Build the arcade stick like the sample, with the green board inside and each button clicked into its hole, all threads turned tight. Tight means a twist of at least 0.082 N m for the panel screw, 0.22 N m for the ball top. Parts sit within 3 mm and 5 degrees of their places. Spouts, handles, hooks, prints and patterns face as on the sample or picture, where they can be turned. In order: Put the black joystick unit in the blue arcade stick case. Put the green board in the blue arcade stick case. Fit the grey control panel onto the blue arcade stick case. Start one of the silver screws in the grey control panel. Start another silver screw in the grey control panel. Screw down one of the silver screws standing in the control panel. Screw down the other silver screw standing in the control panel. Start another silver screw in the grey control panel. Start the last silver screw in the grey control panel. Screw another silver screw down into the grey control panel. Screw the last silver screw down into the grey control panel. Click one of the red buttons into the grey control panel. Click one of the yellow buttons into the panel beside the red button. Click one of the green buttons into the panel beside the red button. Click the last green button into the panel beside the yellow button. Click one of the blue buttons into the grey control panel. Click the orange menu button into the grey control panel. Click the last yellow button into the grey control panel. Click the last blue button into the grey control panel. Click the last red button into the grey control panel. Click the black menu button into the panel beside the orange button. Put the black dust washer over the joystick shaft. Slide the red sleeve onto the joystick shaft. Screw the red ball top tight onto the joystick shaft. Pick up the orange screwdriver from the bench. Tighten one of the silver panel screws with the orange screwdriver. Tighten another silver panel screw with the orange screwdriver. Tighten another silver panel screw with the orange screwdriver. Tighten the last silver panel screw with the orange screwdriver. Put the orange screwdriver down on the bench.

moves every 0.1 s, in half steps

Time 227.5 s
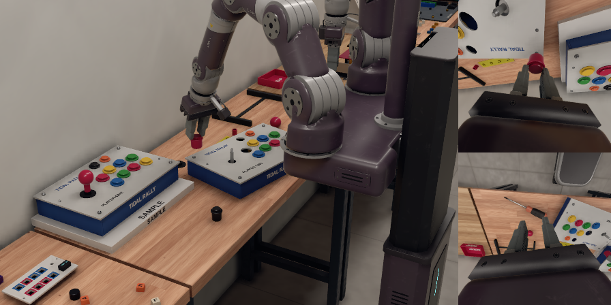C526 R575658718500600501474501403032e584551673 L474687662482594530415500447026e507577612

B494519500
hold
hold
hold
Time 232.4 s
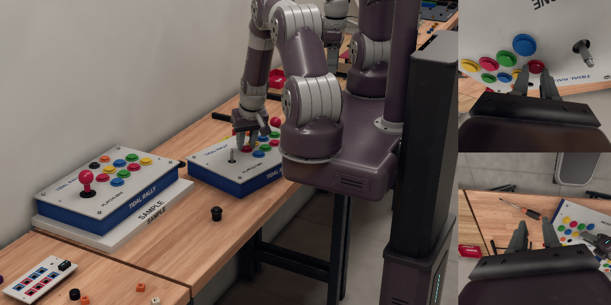C526 R575659714500600500474500403032e583551668 L510703678491593535403500475026e524590622

R500498497500500500494 L500492497501500502510
L500492497501500502506
L502494493500500500500
L502480496
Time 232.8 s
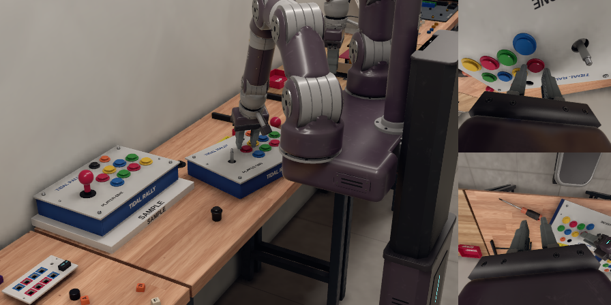C526 R575659714500600500474500403026e583551668 L510702678490593536403500475032e524589621

R500500497 L500458493499500498500
L493434473496498498500
R500498493 L486422446492496496500
R487492479500496500500 L477430420492494496500
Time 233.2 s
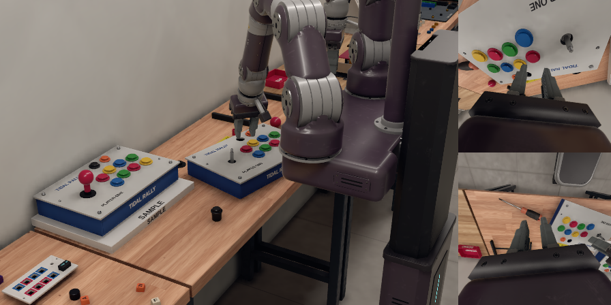C526 R575659714500600500474500403026e582551668 L508690673491594533404500473032e524578616

R473490463500492500500 L471446402492494496500
R458500442500490500500 L467460390492494496500
R443514425500490500500 L466468386492494496500
R437524417501488502500e477496475 L466472386490496497500
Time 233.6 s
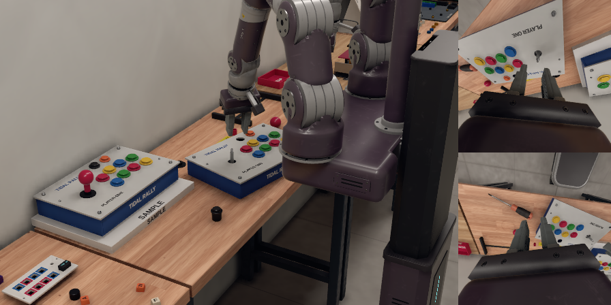C526 R566660703500600500480500402026e580550661 L502680652493596528405502469032e521566601

R436528416501488502500e474498482 L466474386490496497500
R436530416498490501500e469502485 L466474386490494497500
R436532416498490501500e467508485 L467476383490494497500
R436532416500490503500e462510485 L465476384490494497500
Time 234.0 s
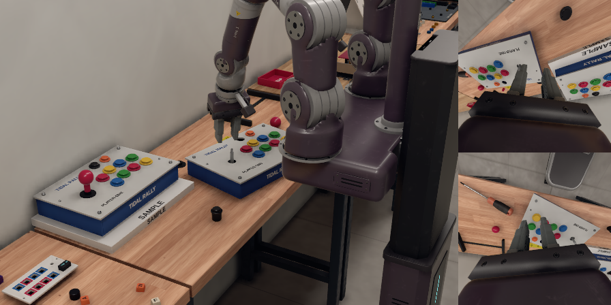C526 R553666686501600501488501401026e573550658 L495674629494597523406502466032e520559585

R435530414500490503500 L465476384490494497500e497472438
R435530414498490501500e474504492 L466474386490494497500e494466448
R434532417498488501500e479512485 L466474386490494497500e491466454
R434534417498488501500e483518480 L466476386490494497500e491468457
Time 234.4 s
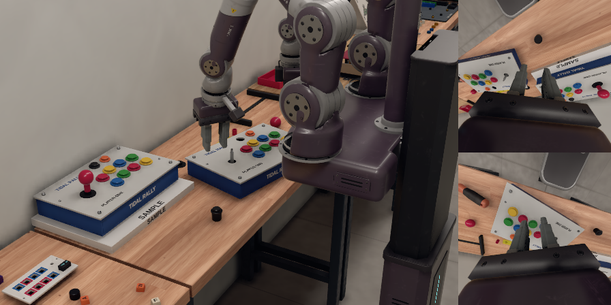C526 R539673669501600501496501400026e564554653 L488668605496598518407503462032e519553573

R433534415498490501500 L468474385489494498500e495474456
R435534414498490501500e467518482 L468474385489494498500e498478460
R436534416497490502500 L466476386489494498500e496480461
R434534417497490502500 L467476388490494497500
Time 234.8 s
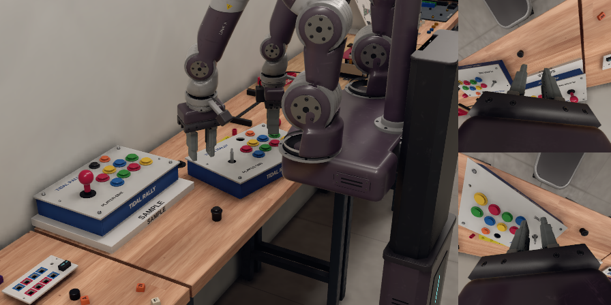C526 R526680651501600501503501400026e554561645 L481663582497599512409502458032e519548563

R434534417498490501500 L467474388489494498500
R435534418500488503500 L466474386489494498500
R437532417498488504500 L466476386489494498500
R437532417497490502500 L467482388489494498500
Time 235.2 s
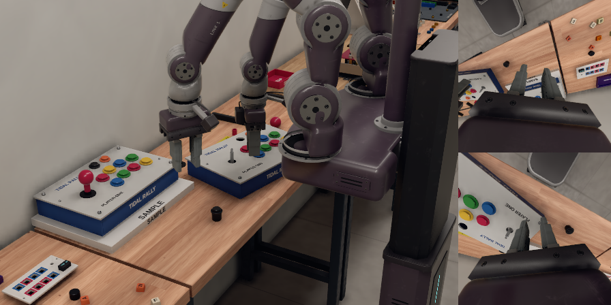C526 R512687634500600501511501401026e542568636 L473658558498600507411501455032e519546556

R435534418498490501500 L468492392489496498500
R435536418498490501500 L476510416490496497500
R437538420497490502500 L486526443492496499500
R440544425497490502500 L494522472
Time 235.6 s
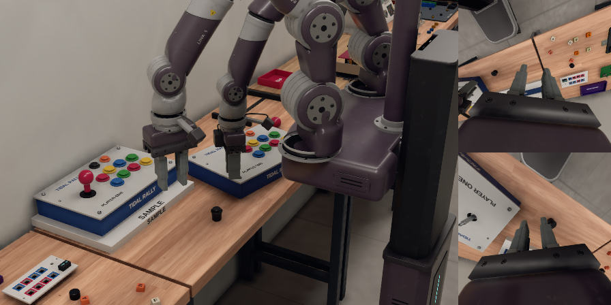C526 R498694617500600501519501402026e533579625 L468659540499600502412500452032e512549550

R446550433497490502500 L501508492496498501500
R463552453498490501500
R480546473498492501500
R493528488
